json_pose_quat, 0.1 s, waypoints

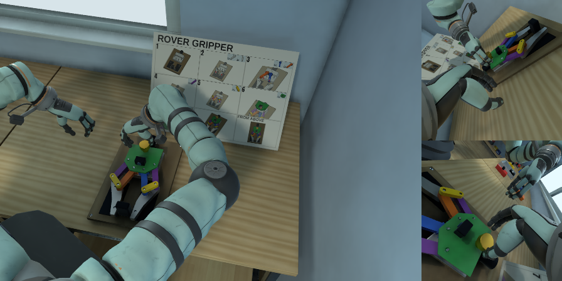R 464 82 74, 0 -1 -100, -44 90 0, 43, tips -2 7 103, 18 62 105, 3 63 105. L 380 218 105, 0 0 -100, -65 76 0, 24, tips 12 -21 104, 18 -58 105, 3 -57 105. Base. Camera 132 -392 785, 52 35 -78, 60 -80 4
{"right": {"position": [0.464, 0.082, 0.074], "rotation": [0.003, 0.227, -0.974, 0.003], "gripper": 0.043, "thumb": [-0.002, 0.007, 0.103], "index": [0.018, 0.062, 0.105], "middle": [0.003, 0.063, 0.105]}, "left": {"position": [0.380, 0.218, 0.105], "rotation": [0.003, 0.349, -0.937, 0.001], "gripper": 0.024, "thumb": [0.012, -0.021, 0.104], "index": [0.018, -0.058, 0.105], "middle": [0.003, -0.057, 0.105]}, "base": [0.000, 0.000, 0.000]}

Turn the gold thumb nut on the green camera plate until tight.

{"right": {"position": [0.456, 0.058, 0.075], "rotation": [0.009, 0.204, -0.979, 0.002], "gripper": 0.034, "thumb": [0.013, 0.017, 0.105], "index": [0.017, 0.062, 0.105]}, "left": {"position": [0.379, 0.216, 0.106], "rotation": [0.002, 0.349, -0.937, 0.000], "gripper": 0.023, "thumb": [0.012, -0.022, 0.104]}, "base": [0.000, 0.000, 0.001]}
